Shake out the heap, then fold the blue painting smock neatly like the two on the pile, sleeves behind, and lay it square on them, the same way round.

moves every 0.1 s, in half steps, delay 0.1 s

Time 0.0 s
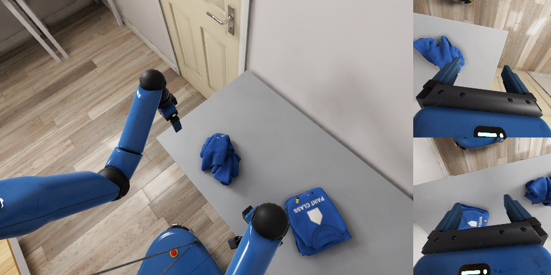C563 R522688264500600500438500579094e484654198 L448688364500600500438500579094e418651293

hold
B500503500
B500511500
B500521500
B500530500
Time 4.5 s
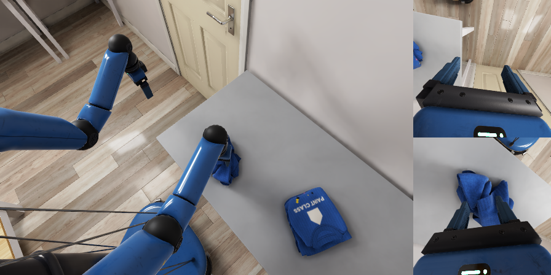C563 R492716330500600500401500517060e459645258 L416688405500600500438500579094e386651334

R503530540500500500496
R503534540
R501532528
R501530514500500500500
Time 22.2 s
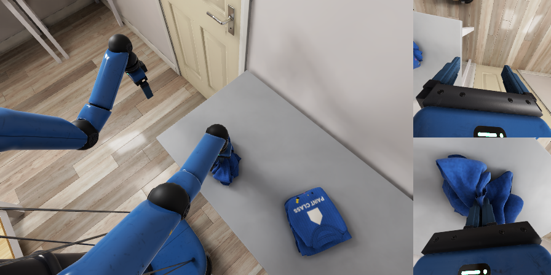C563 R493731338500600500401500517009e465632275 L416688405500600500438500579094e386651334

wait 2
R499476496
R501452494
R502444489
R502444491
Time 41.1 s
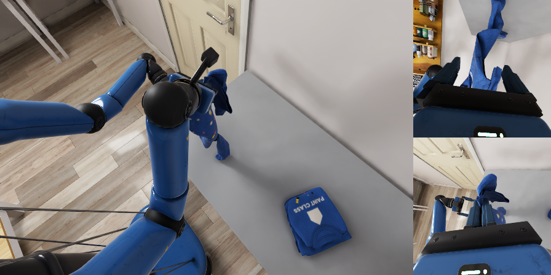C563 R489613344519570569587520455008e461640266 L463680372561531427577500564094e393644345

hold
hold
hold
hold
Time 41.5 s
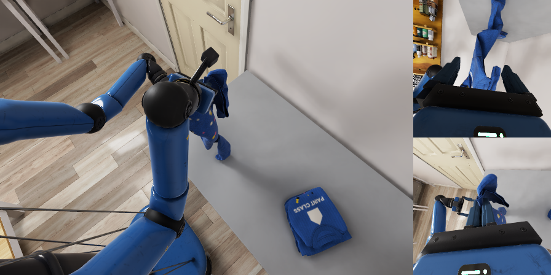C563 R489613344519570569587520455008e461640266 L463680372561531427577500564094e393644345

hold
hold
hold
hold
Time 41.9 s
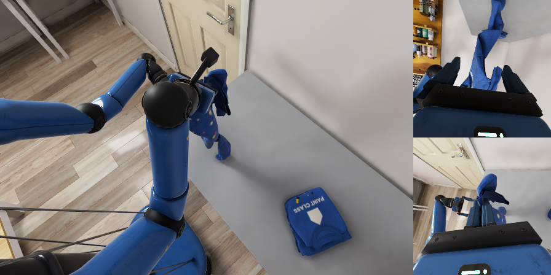C563 R489613344519570569587520455008e461640266 L463680372561531427577500564094e393644345

hold
hold
hold
hold
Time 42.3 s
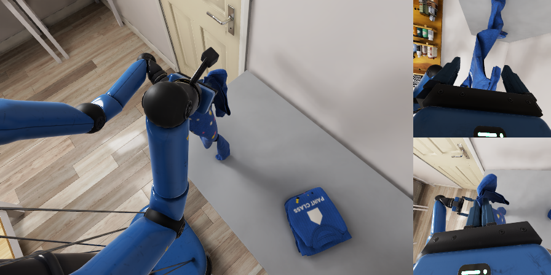C563 R489613344519570569587520455008e461640266 L463680372561531427577500564094e393644345

hold
hold
hold
hold
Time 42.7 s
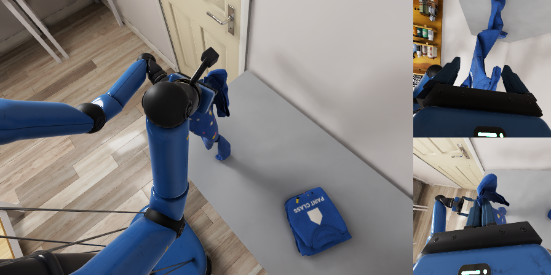C563 R489613344519570569587520455008e461640266 L463680372561531427577500564094e393644345

hold
hold
hold
hold
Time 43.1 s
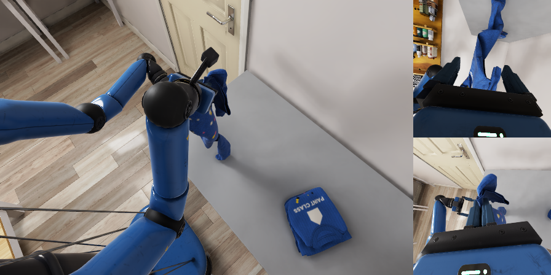C563 R489613344519570569587520455008e461640266 L463680372561531427577500564094e393644345

hold
hold
hold
hold
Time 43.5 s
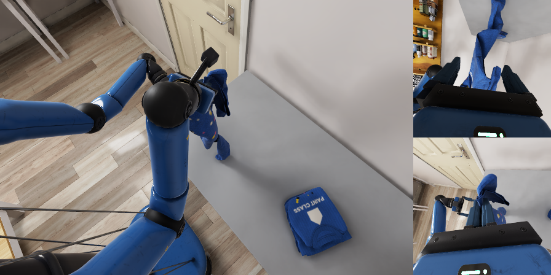C563 R489613344519570569587520455008e461640266 L463680372561531427577500564094e393644345

hold
hold
hold
hold
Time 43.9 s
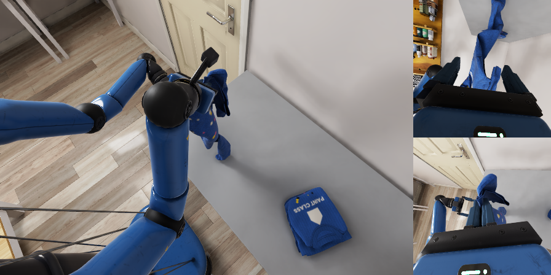C563 R489613344519570569587520455008e461640266 L463680372561531427577500564094e393644345

hold
hold
L512502490497508496492
L525504479493516493484
L531504478491518494500
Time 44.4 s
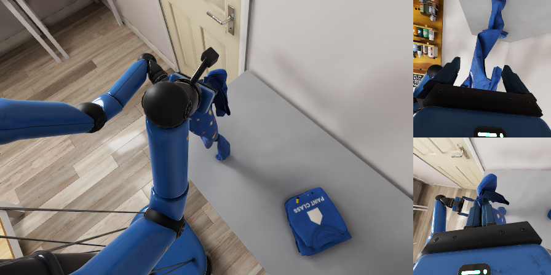C563 R488613344519570569587520455008e461640266 L464680371559529425578500562094e395644346

L531504478491516494476
L529504479491516494500
L525504479493516493500
L516500485495510497500
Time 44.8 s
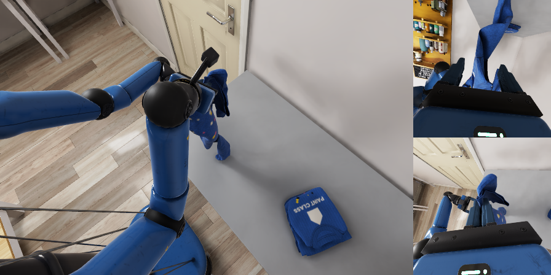C563 R489613344519570569587520455008e461640266 L470681366550520416586500551070e404635354

L505500493498504500500
hold
hold
hold
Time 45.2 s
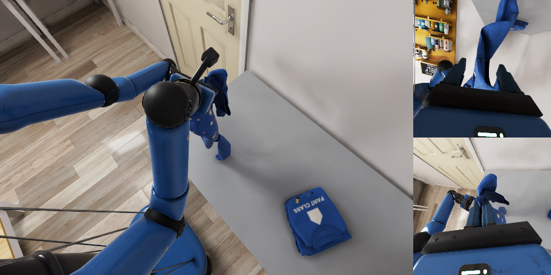C563 R489613344519570569587520455008e461640266 L472681364546517413588500547070e409629358

hold
hold
L500498500
hold
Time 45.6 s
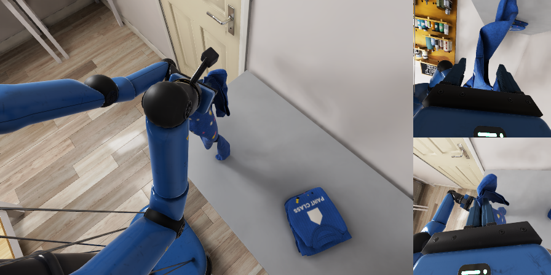C563 R489613344519570569587520455008e461640266 L472681365546518413588500547070e409629358

hold
hold
hold
hold
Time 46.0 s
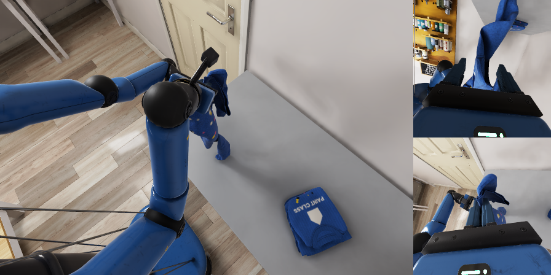C563 R489613344519570569587520455008e461640266 L472681365546518413588500547070e409629358

hold
hold
L509500482500500498500
L518500466
L521500458498500498500
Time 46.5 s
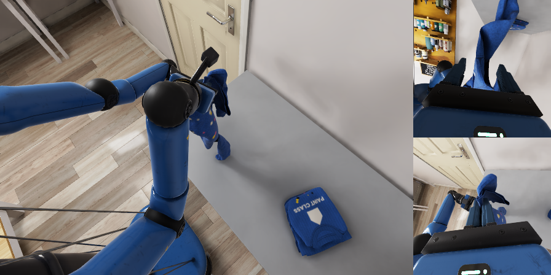C563 R489613344519570569587520455008e461640266 L474681362546517413588500547070e408631356

L523498457
L521500460
L521500460498500498500
L521500462496500499500
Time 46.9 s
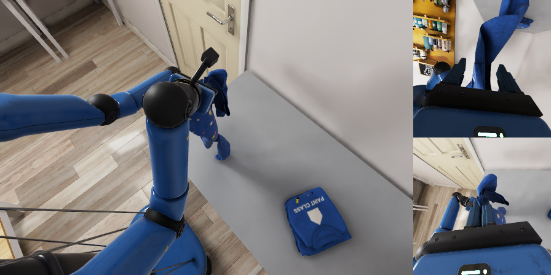C563 R489613344519570569587520455008e461640266 L479681353547516413588499547070e407638348

L520500464
L512498477
L502500491
hold
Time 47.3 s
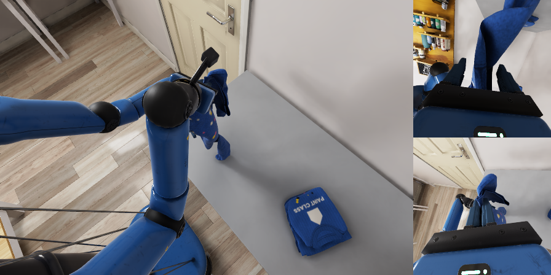C563 R489613344519570569587520455008e461640266 L482681347546514413588500547070e407641342

hold
hold
L500500500500500500484
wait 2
L500498500
hold
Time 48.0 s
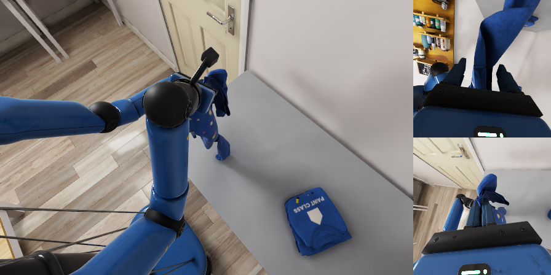C563 R489613344519570569587520455008e461640266 L482682347547514413588500547065e407641342

hold
L500500500500500500484
hold
hold
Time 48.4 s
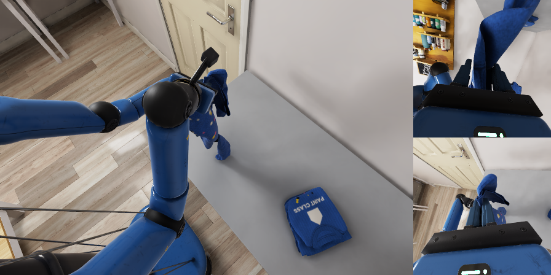C563 R489613344519570569587520455008e461640266 L482682347547514413588500547040e407640343

hold
L498498498500500500484
hold
hold
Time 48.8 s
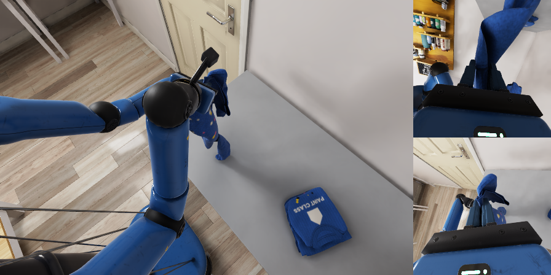C563 R489613344519570569587520455008e461640266 L482681347547514413588500547024e407641342

L500500500
L500500500500500498490
L500500500500500500490
L500498500500500500494
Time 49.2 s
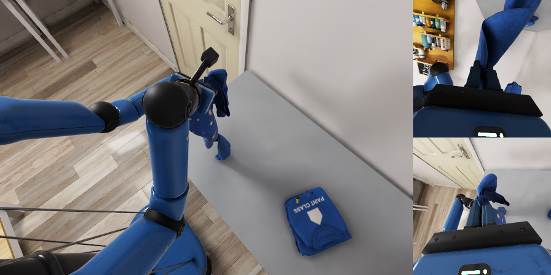C563 R489613344519570569587520455008e461640266 L482682347547514413588499547012e407641343

L500498500500500500494
L500500498500500500494
hold
hold
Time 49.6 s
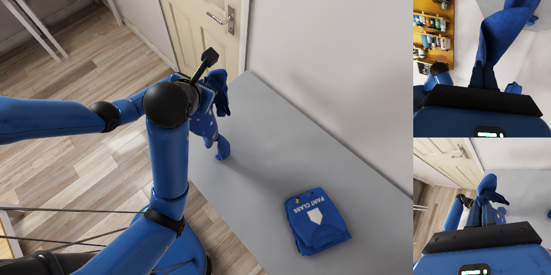C563 R489613344519570569587520455008e461640266 L482681347547514413588500547007e407641343

hold
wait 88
R512502486501506508500 L503486504512494500500
R523508471503512518500 L505472507522486500500
R526510467504516524500 L505466505527484501500
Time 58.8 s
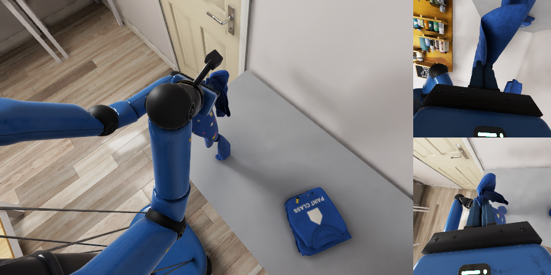C563 R490613342519570569584524452008e462641265 L483680348549519415587497550007e406642341

R524510467504516524500 L507466505527484501500
R524512467504516524500 L507466507527486501500
R525514471504516524500 L506466509527486501500
R524514475504518524500 L508466509524484500500
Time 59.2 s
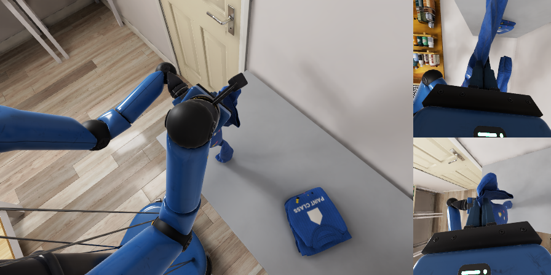C563 R495616335515571569574539445008e465643260 L484673349557535426581488557007e398649332

R522516476504518524500 L508466509524486500500
R520516474504516522500 L506466509527486501500
R520518474504516522500 L506464509527484501500
R518518476504518524500 L506464509526484499500
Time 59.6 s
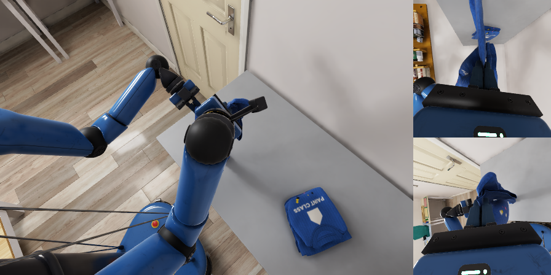C563 R501620329511571570556553437008e468645254 L485665352565550444574475563007e395651327

R516518479502518524500 L506464509526486499500
R515520481500516524500 L506464509523488504500
R515522483499518527500 L506464511522488508500
R515524483499518529500 L506464511522490508500
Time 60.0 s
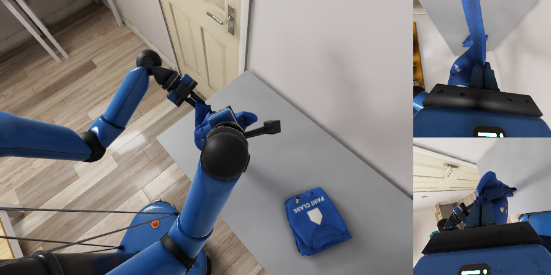C563 R504624325507571570536563432008e468647249 L487657354569561461567464564007e394652324

R513526481499518529500 L506464509522490508500
R513528481499518527500 L505464507522490510500
R513528481499516527500 L503464508522490510500
R511530484499516529500 L504462509522490508500
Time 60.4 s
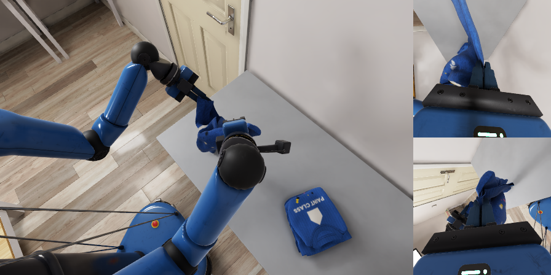C563 R508630321501573569513568428008e469648245 L488649356567571478565458563007e398651324

R512532486497518529500 L504462509522490508500
R512534486497518527500 L506462509522490510500
R510534486499518527500 L506462509522490510500
R508534486499518527500 L505462507522490508500
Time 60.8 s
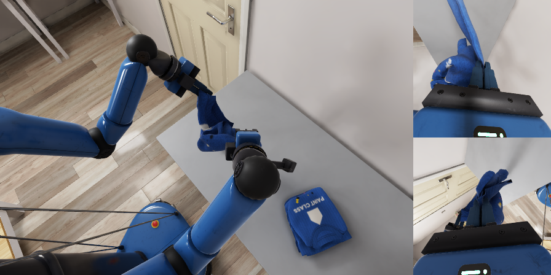C563 R510638318494573568489567427008e469649241 L489641358563578496564452560007e404649325

R508536486499518527500 L503460508524488508500
R508538488499518529500 L503460508524488510500
R508540490497518529500 L503460508522490510500
R506542491497516527500 L506460509522490508500
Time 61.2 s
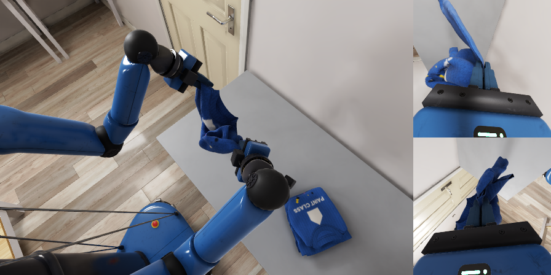C563 R512646315488572569465562429008e467651237 L490632360557581515562445556007e411646325

R505538493498516525500 L506462509520490509500
R501522496499510516500 L503476506513494506500
R500506498
R498500500500502500500
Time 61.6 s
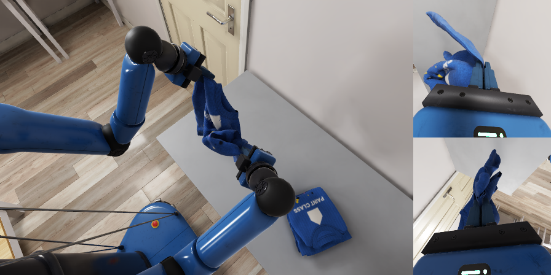C563 R513653314484571569450554433008e466652235 L491626361552581528562442553007e418643324

R498498500
hold
R500500500500500500540
R500500500500500500540
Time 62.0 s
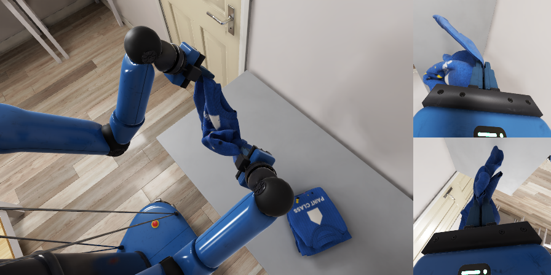C563 R513653314484571569450555433008e465652235 L491626361552581528562442553007e418643324

R500500498500500500540
R500498498500500500540
R500498500500500500540
R500498500500500500540
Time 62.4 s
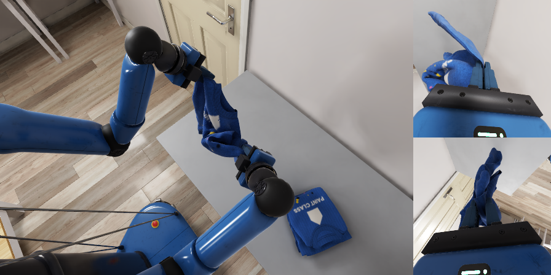C563 R513653314484571569450555433027e465652235 L491626361552581528562442553007e418643324

R498500500500500500540 L498498500
R498500500500500500532
hold
hold
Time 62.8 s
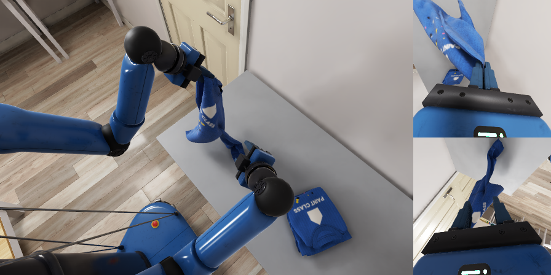C563 R513653314484571569450555433055e465652235 L491626361552581528562442553007e418643324

hold
hold
hold
hold
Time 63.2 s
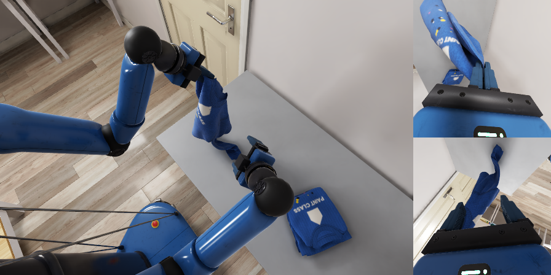C563 R513653314484571569450555433080e465652235 L491626361552581528562442553007e418643324

hold
R501508496500504512500
R501518494500508524500
R501520496501510528500
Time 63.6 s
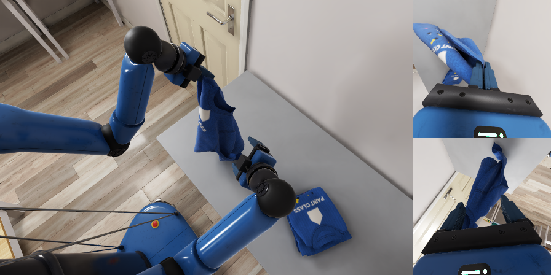C563 R513654314481569569445551434080e465652234 L491626361552581528562442553007e418643324

R501520496501510528500
R499520494499510529500
R499520494499510529500
R501518494501510526500
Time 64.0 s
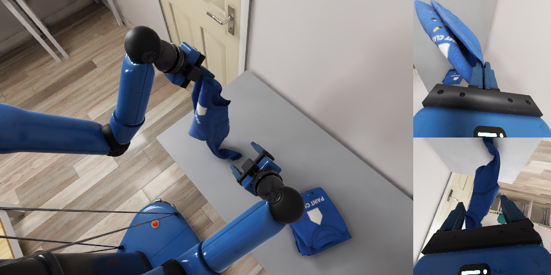C563 R513659313472564571430538439080e466652233 L491626361552581528562442553007e418643324

R501518496501510526500
R501520496499510529500
R501520496499510529500
R501518496501510526500
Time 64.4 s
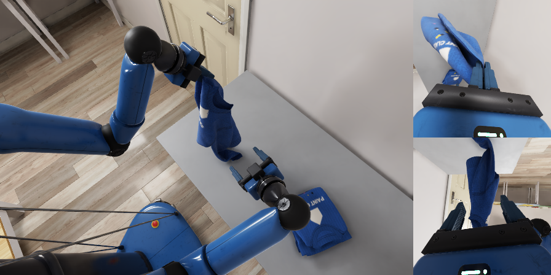C563 R513663312464557574419521445080e467652232 L491626361552581528562442553007e418643324

R501518494501510526500
R501518494501510528500
R501518496501510526500
R502510498499506516500
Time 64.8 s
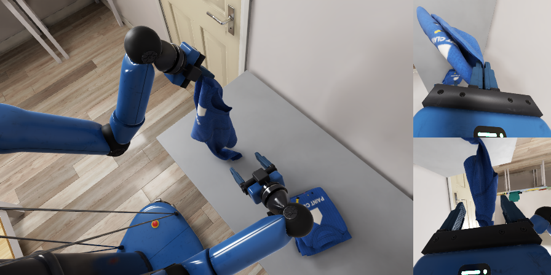C563 R514668311459548577413504451080e467652231 L491626361552581528562442553007e418643324

hold
hold
hold
hold
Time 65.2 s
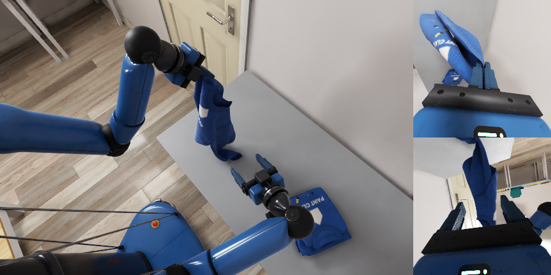C563 R514668311458547578412499453080e467652230 L491626361552581528562442553007e418643324

hold
R498500500
hold
hold
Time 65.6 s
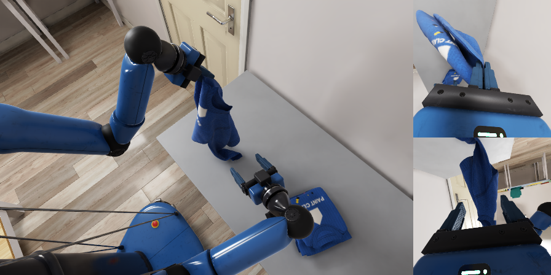C563 R514668311458547578412500453080e467652230 L491626361552581528562442553007e418643324

hold
hold
hold
hold
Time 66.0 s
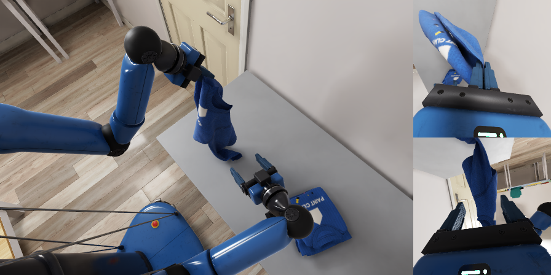C563 R514668311458547578412500453080e467652230 L491626361552581528562442553007e418643324

hold
hold
hold
hold
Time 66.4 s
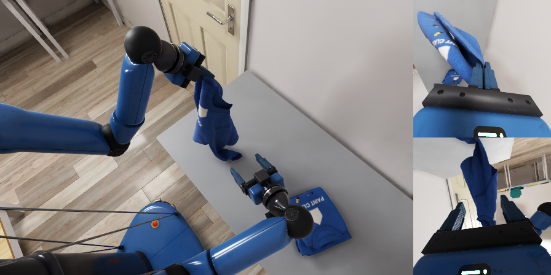C563 R514668311458547578412500453080e467652230 L491626361552581528562442553007e418643324

hold
hold
hold
hold
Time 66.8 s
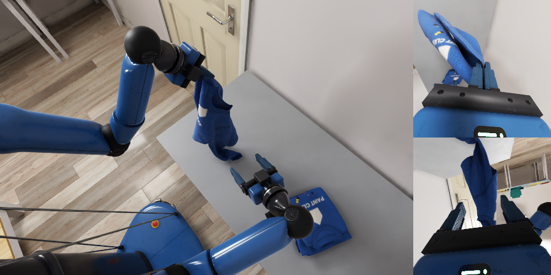C563 R514668311458547578412500453080e467652230 L491626361552581528562442553007e418643324

hold
hold
hold
hold
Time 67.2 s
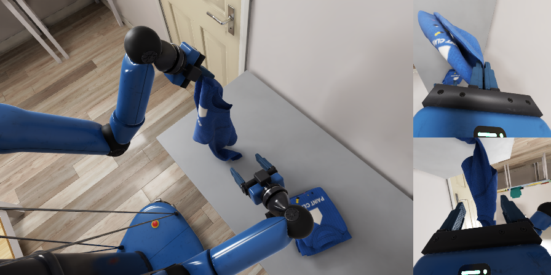C563 R514668311458547578412500453080e467652230 L491626361552581528562442553007e418643324

hold
hold
hold
hold
